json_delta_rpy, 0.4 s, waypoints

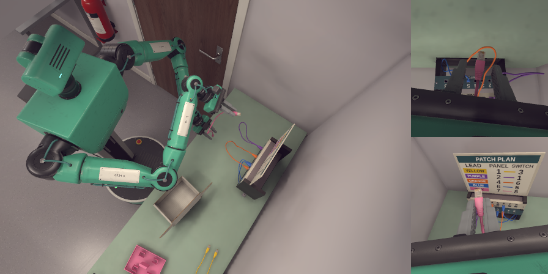R 611 215 525, 86 2 -50, 3 -100 0, 12. L 539 247 115, 73 -10 -67, 27 95 16, 40. Base. Camera 628 -257 1396, -9 35 -93, 94 35 4

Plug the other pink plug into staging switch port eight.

{"right": {"position": {"x": 0.1, "y": -0.1, "z": 0.0}, "grip": 0.00}, "left": {"position": {"x": -0.7, "y": 0.0, "z": 0.9}, "grip": 0.00}, "base": {"forward": 0.0, "left": -0.1, "turn_left": 0.0}}
